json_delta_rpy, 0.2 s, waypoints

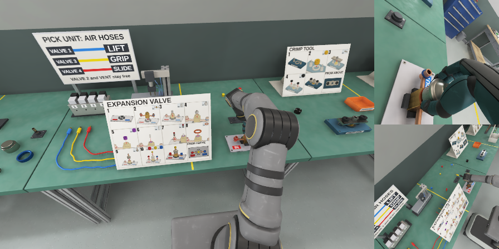R 485 -197 69, 1 1 -100, -44 -90 -1, 28, tips 14 18 104, 18 58 105, 4 60 105. Base. Camera 20 150 655, 69 -8 -72, -11 -99 0

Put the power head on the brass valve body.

{"arm": {"position": {"x": -0.2, "y": 1.0, "z": 1.9}, "rotation": {"roll": -0.5, "pitch": 0.6, "yaw": -15.7}, "grip": 0.16, "thumb": {"thumb_x": 1.2, "thumb_y": 15.1, "thumb_z": -3.3}, "index": {"index_x": -1.0, "index_y": -8.4, "index_z": -2.0}, "middle": {"middle_x": -0.1, "middle_y": -5.2, "middle_z": -1.4}}, "base": {"forward": -0.1, "left": 0.5, "turn_left": 0.0}}
